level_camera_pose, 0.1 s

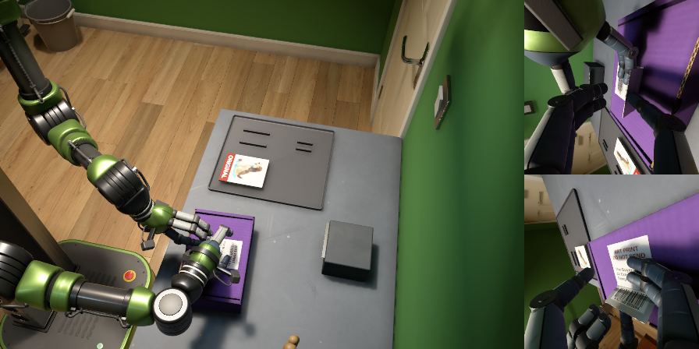R -86 961 502, 30 68 67, -27 73 -62, 44, tips 0 -33 145, 12 29 147, -12 28 146. L -136 934 510, 86 48 -17, -47 88 7, 28, tips 0 31 149, 12 -14 147, -12 -14 147. Base. Camera 1062, 0 80 60, 100 0 0
R479740376530568567473573438044t500500500i500500500m500500500 L466734377586548483453588507028t500500500i500500500m500500500 B500500500

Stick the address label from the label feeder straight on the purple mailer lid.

R478742376530567568473574438057t500499500i500513501m500514501 L465730378587547483453588507012t500474492m500499500
